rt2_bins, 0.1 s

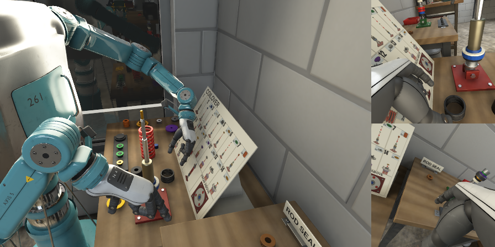R 439 -220 920, 0 14 -99, 100 -4 0, 72, tips 15 -12 123, 16 105 124, 6 44 74. L 457 138 786, -41 -35 -84, -65 76 0, 44, tips 15 -6 124, 15 -87 125, 7 -44 74. Base. Camera 573 -535 1329, -10 85 -51, 99 12 0

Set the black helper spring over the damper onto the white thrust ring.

0 128 128 128 128 128 128 65 128 128 128 128 128 128 128 128 128 128 129 126 128 128 129 138 128 128 128 128 128 128 128 128 128 128 128 128
